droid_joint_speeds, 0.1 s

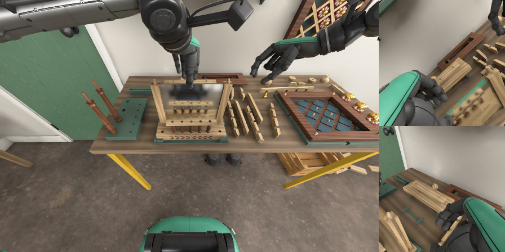R joints 79 68 -50 98 -71 66 -164, 552 -221 210, -19 53 -82, 94 35 0, 28, tips 14 25 124, 24 68 125, 6 68 125, -10 40 66, -22 39 59. L joints 117 33 -86 114 67 -81 73, 515 -7 219, 8 -5 -100, -98 18 -8, 24, tips 15 -27 125, 21 -66 126, 4 -66 125, -13 -67 122, -27 -69 109. Torso joints 166. Base. Head 0 38. Camera 182 0 421, 62 0 -78, 0 -100 0

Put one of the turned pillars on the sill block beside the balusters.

[0.00, 0.00, 0.00, 0.00, 0.00, 0.00, 0.00, 0.70, 0.000, 0.000, 0.000, 0.000, 0.000, 0.000, 0.000, 0.000, 0.000, 0.000, 0.000, 0.000, 0.000, 0.000, 0.000, 0.05, -0.01, 0.08, -0.04, 0.09, -0.06, -0.05, 0.75, 0.000, 0.000, 0.000, 0.000, 0.000, 0.000, 0.000, 0.000, 0.000, 0.000, 0.000, 0.000, 0.000, 0.000, 0.000, 0.000, 0.000, 0.000, 0.00, 0.00, 0.00]
